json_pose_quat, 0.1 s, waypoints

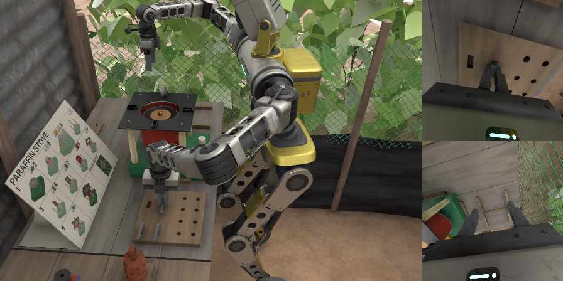R 423 -363 236, 0 0 -100, -20 -98 0, 64. L 403 211 19, 0 0 -100, -98 18 -1, 9. Base. Camera 363 1114 947, -10 -79 -60, -99 13 0
{"right": {"position": [0.423, -0.363, 0.236], "rotation": [0.001, 0.995, -0.100, -0.002], "gripper": 0.064}, "left": {"position": [0.403, 0.211, 0.019], "rotation": [0.001, -0.639, 0.769, -0.003], "gripper": 0.009}, "base": [0.000, 0.000, 0.000]}

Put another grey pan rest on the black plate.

{"right": {"position": [0.422, -0.364, 0.236], "rotation": [0.009, 0.995, -0.099, -0.004]}, "left": {"position": [0.403, 0.211, 0.038], "rotation": [0.000, -0.635, 0.773, 0.000], "gripper": 0.006}}
